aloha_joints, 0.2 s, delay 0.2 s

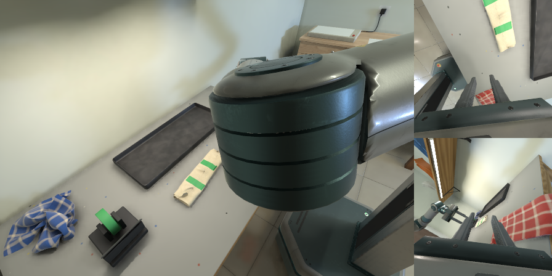R joints -4 51 -63 128 -96 -26 -1, 373 -70 903, 70 71 1, 32 -31 -89, 50. L joints 89 64 -110 128 83 -60 -37, 449 268 922, 0 -26 -97, 98 -17 5, 40. Torso joints 774. Base. Camera 252 743 1378, 48 -56 -67, -79 -62 -5
[1.555, 1.124, -1.924, 2.230, 1.452, -1.051, -0.651, 0.31, -0.074, 0.888, -1.091, 2.229, -1.684, -0.456, -0.012, 0.39, 0.774, 0.000, 0.000, 0.000]

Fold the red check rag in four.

[1.555, 1.123, -1.924, 2.229, 1.452, -1.051, -0.651, 0.31, -0.293, 0.817, -1.010, 2.201, -1.657, -0.740, 0.121, 0.39, 0.774, 0.000, 0.000, 0.000]
